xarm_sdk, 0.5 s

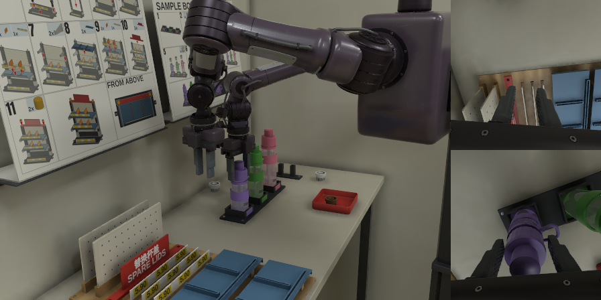R 557 7 141, 0 0 -100, -7 -100 0, 61. L 493 235 227, 0 0 -100, -100 1 0, 28. Base. Camera -309 1111 632, 61 -74 -28, -77 -63 -3
right.set_servo_cartesian([557.0, 7.1, 141.5, -179.9, 0.0, -3.8])
right.set_gripper_position(469)
left.set_servo_cartesian([492.9, 234.6, 226.5, -179.8, -0.3, -90.4])
left.set_gripper_position(219)
base.move(0.0, 0.0, 0.0)

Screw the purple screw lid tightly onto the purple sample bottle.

right.set_servo_cartesian([556.3, 7.6, 142.3, -180.1, 0.0, 58.9])
left.set_servo_cartesian([492.5, 234.5, 226.8, -179.8, -0.3, -90.4])
base.move(0.1, 0.1, 0.0)
